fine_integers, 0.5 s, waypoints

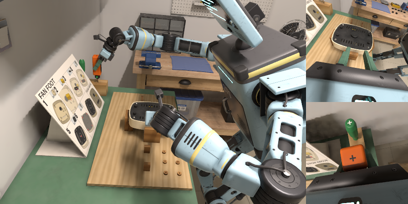R 747 -346 964, 54 -3 -84, -5 -100 0, 42. L 448 145 972, -6 -86 -51, -100 7 0, 40. Base. Camera 572 849 1450, -11 -86 -50, -99 8 9
74698,-34557,96420,29965,-740,8834,4187,44799,14524,97229,15340,-16361,8643,4002,0,0,0

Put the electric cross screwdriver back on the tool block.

74650,-34574,96425,29929,-726,8831,7447,44738,14562,97277,15412,-16361,8633,4002,-4,-4,-2
